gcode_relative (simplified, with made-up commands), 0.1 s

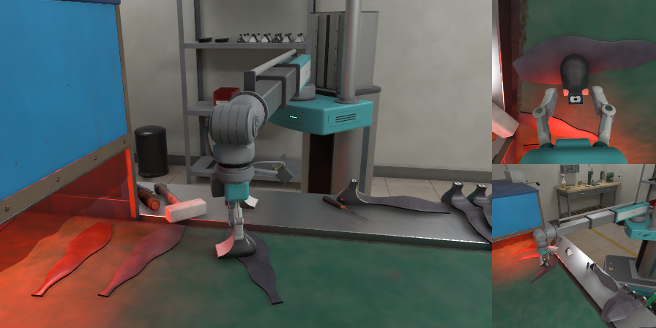R 719 630 46, -1 0 -100, 38 92 0, 45. Camera 1093 1232 407, -52 -79 -32, -83 55 -1

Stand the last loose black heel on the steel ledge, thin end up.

G91 G1 X0.0 Y0.0 Z0.0 A0.1 B-0.2 C0.0 S44.7
